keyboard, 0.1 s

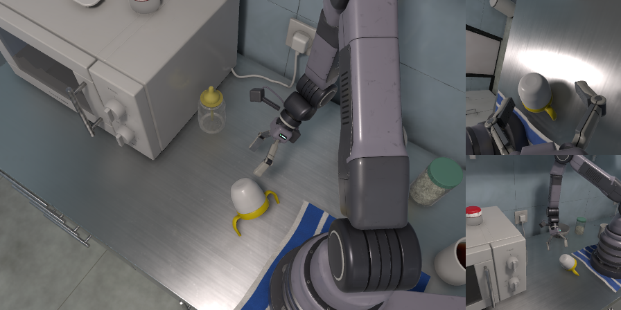R 64 773 403, -56 70 -43, -5 50 87, 86. Camera 874, 2 88 47, 100 -2 0

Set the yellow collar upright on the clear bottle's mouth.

> d4 f3 s8 k2 q1 l1
